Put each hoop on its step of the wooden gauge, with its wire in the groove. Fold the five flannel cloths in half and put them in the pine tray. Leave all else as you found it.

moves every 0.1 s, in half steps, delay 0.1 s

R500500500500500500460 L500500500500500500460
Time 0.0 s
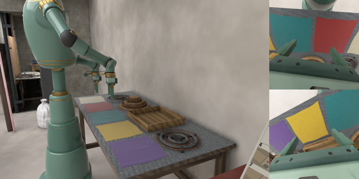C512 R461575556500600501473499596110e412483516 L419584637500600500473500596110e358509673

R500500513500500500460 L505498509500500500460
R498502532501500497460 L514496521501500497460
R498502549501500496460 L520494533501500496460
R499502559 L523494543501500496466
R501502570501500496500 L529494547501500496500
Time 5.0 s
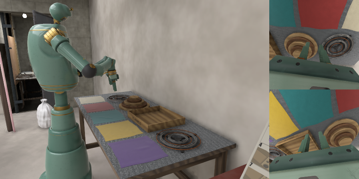C512 R461578615514599504473500596030e429530545 L444578677514599504473500596031e370550689

L499502498
R500502500e503506501 Le502508495
hold
hold
hold
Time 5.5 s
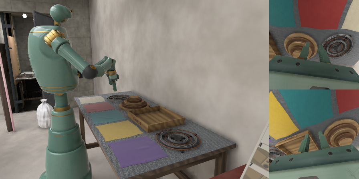C512 R461578615513599504473500596030e430532545 L444578677513599504473500596031e371553687

hold
B500498500
R500500500 B502494499
B504487498
B506479497
B509472496
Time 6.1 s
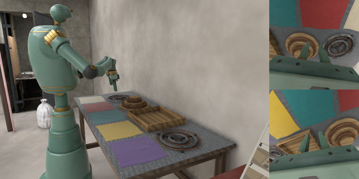C512 R464578610514599503473500596030e433532540 L447578673513599504474500596031e374553682

B511465495
B512459494
B513454493
B515448492
B517442491
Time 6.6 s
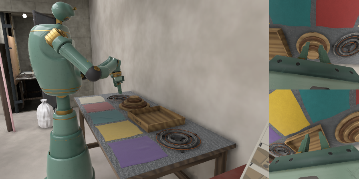C512 R474578590514599503475500597030e441532523 L458578653514599504476500597031e384553667

B519438491
B519436490
B519433490
B520432490
B521431490
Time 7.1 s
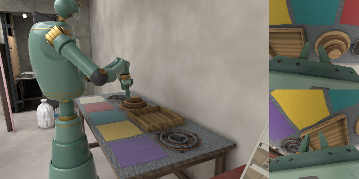C512 R492578556514599503479500598030e455532491 L478578619514599503479500598031e404553636

B520432490
B520431490
B520433490
B519435490
B518439491
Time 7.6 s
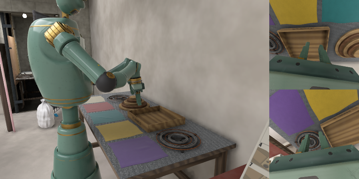C512 R511578514514599502483500599030e473532448 L500578578514599503483500599031e428553595

B517443491
B515448492
B514452493
B513458494
B511464495
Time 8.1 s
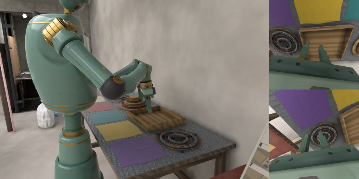C512 R521578488514599502485500599030e481532425 L512578552514599502486500599031e440553573

B508471496
B506478496
B504485497
hold
hold
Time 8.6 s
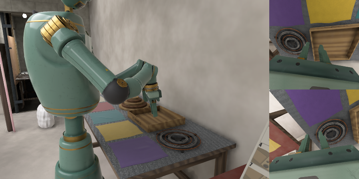C512 R527578475514599502487500599030e486532410 L518578539514599502487499599031e447553559

hold
hold
hold
R521504499500498500482 L518502498500498500482
R542506505 L538506500499498498500
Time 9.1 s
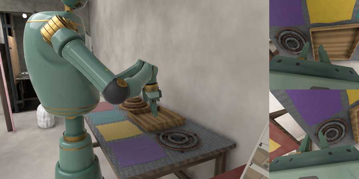C512 R528578475514599502486500599025e486532411 L519578539514599502486500599019e448552559

R560508507501498497500 L556508502501498497500
R570508506501496496500 L563510499501496497500
R577508503501496496500 L569508497499496496500
R582510505501496496500 L573508498499496496500
R585510507501496496500 L576510499501496496500
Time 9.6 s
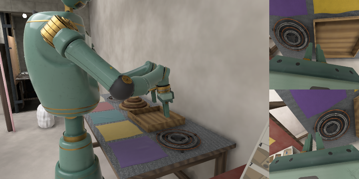C512 R546581477516599502483500599012e491530420 L536581539515599503483500599013e461545561

R585510507501494496500 L576510499501496496500
R580508506 L571508499501496496500
R575508504501496496500 L566506496500496494500
R565506505502496495500 L556506497500496494500
R552504503 L546504499
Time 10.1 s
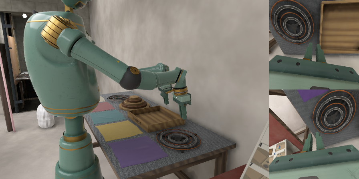C512 R565583478517598503480500598012e497524431 L553583539518598504480499598013e473535559

R530502502 L527502497499498498500
L510500499
hold
hold
R500500500
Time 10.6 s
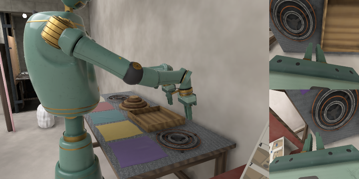C512 R570584478518598504479499598012e500520437 L557584538518598504478500598013e478530557

R500508500e499512503 L500508500e499510498
R500520500e495530504 L500520500e497526492
R498534501e495548504 L499534498e496544489
R500546500e496556506 L499546498e497552486
R502556499e495556510 L500556500e497552486
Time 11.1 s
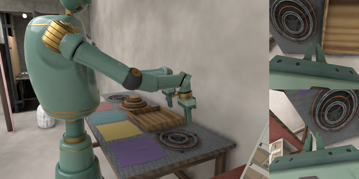C512 R570589479518598505479499598012e499526438 L557589538518598504479500598013e477535555

R500552500e496554508 L500552500e499550490
R498542501e498552501 L500544500e499550492
R500536500e499550498 L498536501e497550492
R500538500e500548500 L498536501e499548492
R498540501e501550502 L500540500e499548492
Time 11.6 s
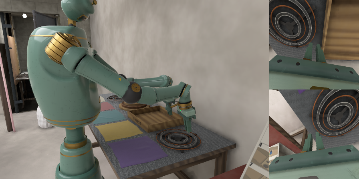C512 R570603478518598505479499598012e498543439 L557603538518598504478500598013e476551552

R500540500e500552500 L500540500e501548491
R500536500e500552500 L500536500e499550490
R500536500e500552500 L500538500e498550488
R500538500e499552503 L500540500e499550485
R500540500e499554503 L500538500e499550484
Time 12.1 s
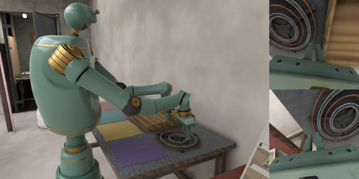C512 R571612478518598505479499598012e498554439 L557612538518598504478500598013e476561550

R500530500e499556503 L498530501e497550480
R500516500e497546503 L500516500e498540477
Re498522505 Le500516481
hold
R498498501
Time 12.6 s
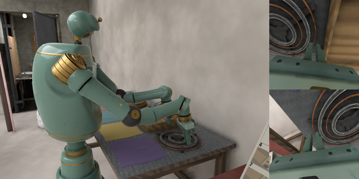C512 R571617478519598505479499598012e497566440 L558617538519598504478500598013e476571545

L498502501
hold
R500506500 L500504500
R500512500500498500500 L500512500
R502520499 L501522502
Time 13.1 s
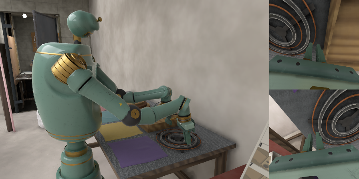C512 R571619478518598504479500598012e497566440 L558618538519598504478500598013e476571545

R504526499 L501528502
R502530499 L501530502
R500530500 L500530500
R500528500 L500528500500502500500
R499524498 L500524500
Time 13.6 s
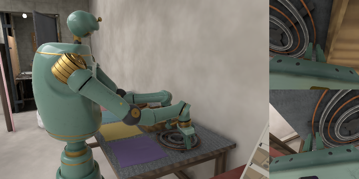C512 R571625478518598504478500598012e497565441 L558626539518598504478500598013e476571547

R499518498499500498500 L498518501
hold
R500502500
L500500500
hold
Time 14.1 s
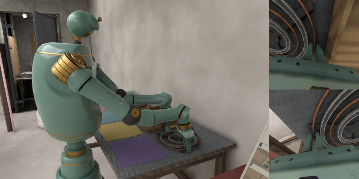C512 R571629478519598504478500598012e497566442 L558629539518598504479500598013e476572548

hold
R498500501500500500488 L500498500500500500487
hold
hold
hold
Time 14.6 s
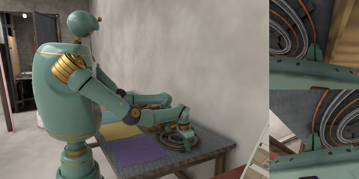C512 R571629478519598504479500598003e497566442 L558629538518598504479500598003e476571547

hold
hold
R500488500 L501488502
R500474500 L501476502
R499464498 L500466500
R497462499 L500462500
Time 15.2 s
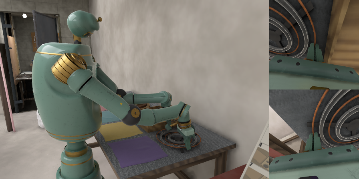C512 R571625479519598504480500598003e497566442 L558626539518598504480500598003e476572547

R499458498 L500456500
R500454500 L500452500
R500450500 L500450500
R498450501 L500450500
R500452500 L500450500
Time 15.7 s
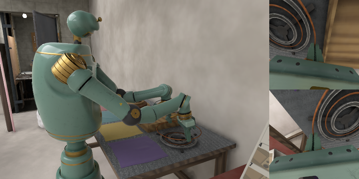C512 R571613478519598504479500598003e498565440 L558614539518598504479500598003e476571544

R500452500 L500450500e508490499
R498456501 L500454500e509492507
R498458501 L500458500e510492503
R500464500 L500464500e508492497
R500472500 L502470499e508492497
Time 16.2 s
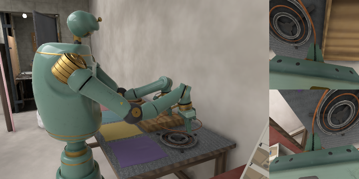C512 R571602478519598504479500598003e499564441 L557602539518598504479500598003e478569543

R500482500 L500482500e504494501
R498494501
L500498500
hold
hold
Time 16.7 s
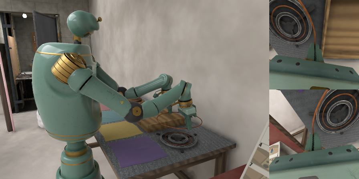C512 R571599478519598504479500598003e500562441 L558599539518598504479500598003e479568543

B499503501
B498509503
B496516505
B493523507
B492530509
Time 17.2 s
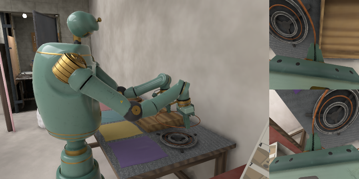C512 R569599486519598504478500598003e498562448 L555599546518598505478500598003e476567550

B490535510
B489540512
B487545514
B486549515
B485552515
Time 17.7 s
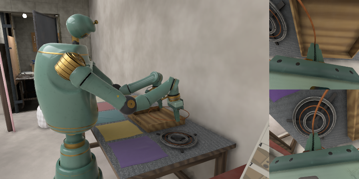C512 R560599514519598505474500596003e491562473 L543599574518598505474500596003e464568574

R498498501 B485554516
B484556517
B485555517
B485555516
B485554516
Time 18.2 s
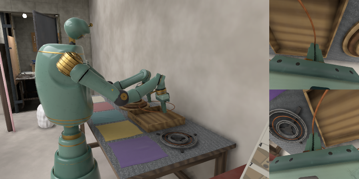C512 R546599551519598506468500595003e480562505 L525599609518598506468500595003e447567604

B485552515
B486547514
B488545513
B489540512
B490534511
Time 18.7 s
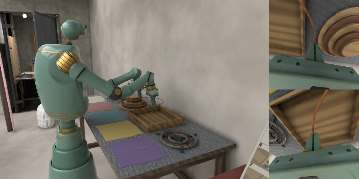C512 R533599581518598507463500593003e468562532 L509599638517598507463500593003e430568629

B492528509
B494522506
B496515504
B498508503
B500505502
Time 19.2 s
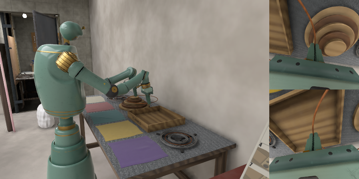C512 R526599593518598507461500592003e463562543 L501599650517598507461500592003e423568639

B500508502
B500515504
B500524507
B500532510
B500539512
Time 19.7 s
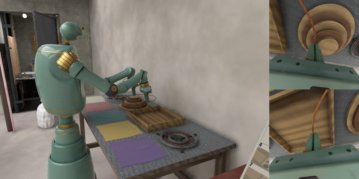C512 R524599603518598508459500591003e462562550 L498599659517598508459500591003e420567646

B500545513
B500552515
B500557517
B500560518
B500562518
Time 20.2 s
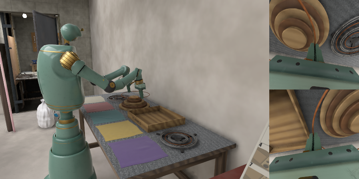C512 R512599641517598509454500589003e453562586 L482599695516598509454500589003e405568678

B500564518
B500563519
B499562518
B499559517
B500557516
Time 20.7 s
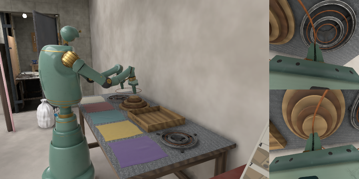C512 R498599677517598510449500586003e443562615 L465599730516598510449500586003e391568705

B500550515
B500545514
B500537511
B500530509
L501498497 B500522507
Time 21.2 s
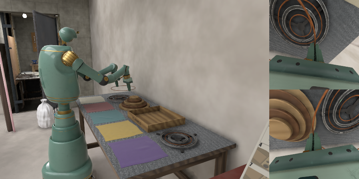C512 R484599708516598511444500583003e431562646 L448599759515598510444500583003e374568733

B500514504
hold
hold
R499502498500500500500 L499500498
R494508502 L494508502
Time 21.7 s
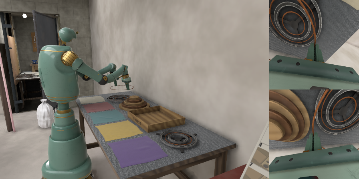C512 R482599712516598511444500583003e430562650 L446599762515598511443500582003e371568736

R489518506 L489518506
R487526505 L487526506
R485532505 L485532505
R485534505 L486534507
R485536505 L486538507
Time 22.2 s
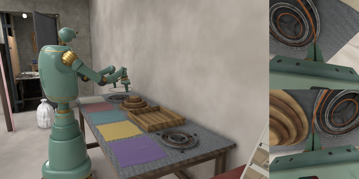C512 R479606713516598511444500583003e428565650 L443606764515598511443500582003e367571737

R487540505 L487540506
R491542503 L491542503
R494540502 L495540504
R496540501 L496540501
R497538499 L498538501
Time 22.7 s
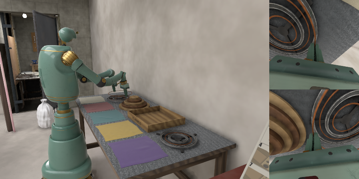C512 R477616714516598511444500583003e426567649 L441616765515598510444500583003e364574739

R497536499 L498536501
R497530499 L498528501
R500522500 L498522501
R499512498 L500512500
hold
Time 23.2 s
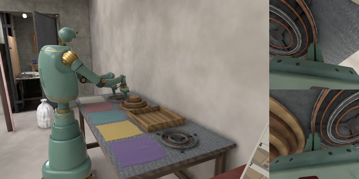C512 R477624714516598511444500583003e425568650 L441624765515598510443500582003e362575741

R499500498 L500500500
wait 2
R500502500 L501502502
R501504502 L501504502
hold
R500500500500498500515 L501500502500500500515
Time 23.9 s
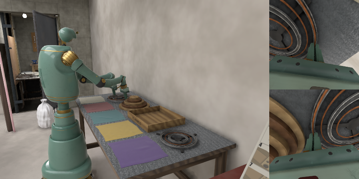C512 R477625714516598511444500583003e425568650 L441625765515598510444500583003e362575741

hold
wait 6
R498498501
hold
hold
hold
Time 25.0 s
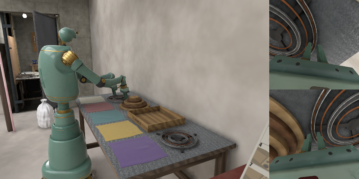C512 R476625715516598511443500582018e425568650 L441625765515598510444500583018e362575741

R501506502 L500506500
R501512502500498500500 L500510500501498497500
R500510500 L501508502
L500502500
hold
R500500500500500500482 L499500498500500500482
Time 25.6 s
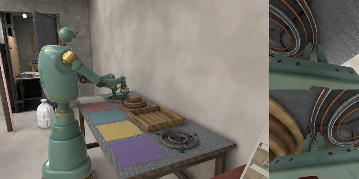C512 R477627715516598511443500582018e425568651 L441627765516598511443500582018e362575741

L500500500
R500498500
hold
hold
hold
R497488499 L500488500
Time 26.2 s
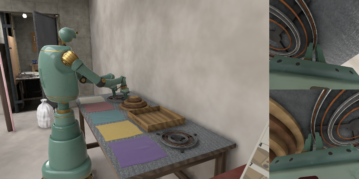C512 R477626715516598511444500583010e425568651 L441627765516598511443500582010e362576741

R497478499 L500476500
R500468500 L500466500
R500462500 L500462500
R500458500 L502458499500498500500
R498456501 L503454501e510492499
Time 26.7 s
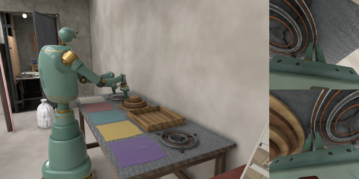C512 R477619715516598511443500583010e425567650 L441620765516598511443500582010e363575740

R498452501 L501450502
R498452501 L501450502
R500452500 L502450499
R499454498 L502452499
R500456500 L502454499
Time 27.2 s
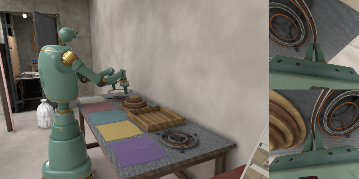C512 R477607715516598511444500583010e426566651 L441607765516598511443500582010e366573738

R498460501e510488503 L500458500
R498466501 L500464500
R498472501 L500470500
R498484501 L500482500
hold
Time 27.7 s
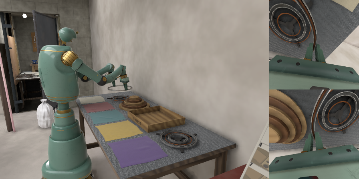C512 R477598715516598511443500582010e428564652 L441598765516598511443500582010e369571735

hold
hold
B500493500
B500481500
B499468500
R504500492 B499458500
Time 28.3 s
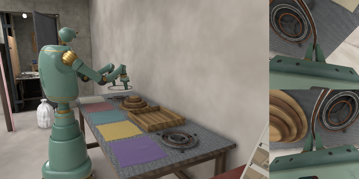C512 R479598711516598511443501582010e431564645 L443598761516598511443500582010e372571729

B499453500
B499455500
L501498502 B499461500
B499471500
B500485500
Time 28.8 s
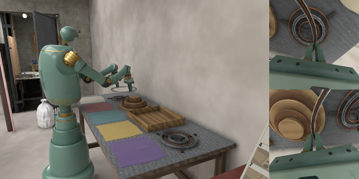C512 R490598690516598511443500582010e441564627 L454598741516598512443499582010e383570710

hold
B500499500
B500498500
hold
B500498500
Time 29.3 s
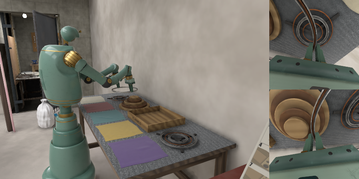C512 R491598689516598511443500582010e442564626 L455598739516598511443500582010e383570709

B500497500
B500496500
B500496500
B500495500
B499494500
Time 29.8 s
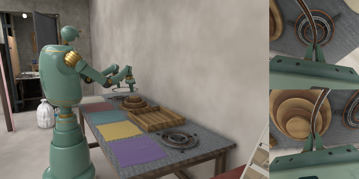C512 R493598687516598511443500583010e443564623 L457598737516598511443499582010e385570707

B499494500
B500493500
B500493500
B500492500
B500492500
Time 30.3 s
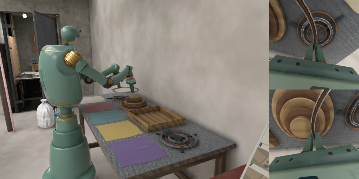C512 R494598684516598511443500582010e445564621 L458598734516598511443499582010e386570704

B500491500
B500491500
B500491500
B500490500
B500489500
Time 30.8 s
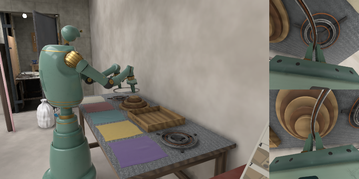C512 R496598680516598511444500583010e447564617 L460598730516598511443500582010e388570700

B499489500
B499490500
B500490500
B500489500
B500488500
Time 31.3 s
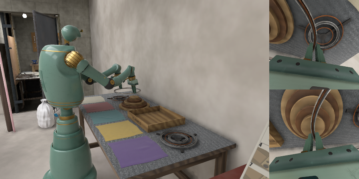C512 R499598675516598511444500583010e450564611 L463598725516598511443500582010e391570694

B500489500
B500489500
B500489500
B500488500
B499489500
